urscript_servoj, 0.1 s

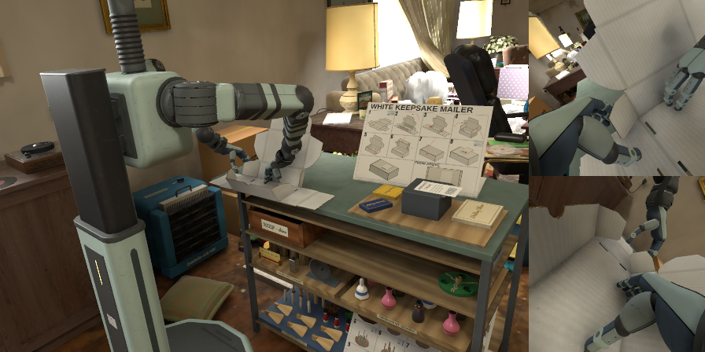R joints 84 18 56 71 16 -18 -105, 524 -19 731, 2 3 -100, 18 98 3, 81, tips 13 -12 103, 18 89 104, 1 96 104, -11 91 102. L joints 105 31 24 103 -5 24 -22, 525 146 770, 2 -42 -91, -100 -4 0, 59, tips 13 -4 104, 17 -76 105, 3 -75 105, -11 -76 102. Torso joints 701. Base. Camera -503 -949 1283, 68 65 -35, 66 -74 -9
servoj([1.4703, 0.3182, 0.9734, 1.2460, 0.2867, -0.3163, -1.8344]) # right
rq_move(0) # right
set_thumb([0.013, -0.012, 0.103]) # right
set_index([0.018, 0.089, 0.104]) # right
set_middle([0.001, 0.096, 0.104]) # right
set_ring([-0.011, 0.091, 0.102]) # right
servoj([1.8243, 0.5357, 0.4226, 1.7949, -0.0904, 0.4204, -0.3812]) # left
rq_move(69) # left
set_thumb([0.013, -0.004, 0.104]) # left
set_index([0.017, -0.076, 0.105]) # left
set_middle([0.003, -0.075, 0.105]) # left
set_ring([-0.011, -0.076, 0.102]) # left
set_torso([0.701])
set_base([0.000, 0.000, 0.0000])

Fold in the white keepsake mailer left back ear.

servoj([1.4409, 0.2986, 0.9623, 1.2027, 0.2879, -0.3311, -1.8392]) # right
rq_move(8) # right
set_thumb([0.012, -0.002, 0.105]) # right
set_index([0.018, 0.090, 0.104]) # right
set_middle([0.001, 0.093, 0.106]) # right
set_ring([-0.011, 0.090, 0.102]) # right
servoj([1.8420, 0.4705, 0.4719, 1.8454, -0.0145, 0.4846, -0.2999]) # left
rq_move(70) # left
set_index([0.017, -0.074, 0.105]) # left
set_ring([-0.011, -0.075, 0.102]) # left
set_torso([0.699])
set_base([0.000, 0.000, 0.0004])
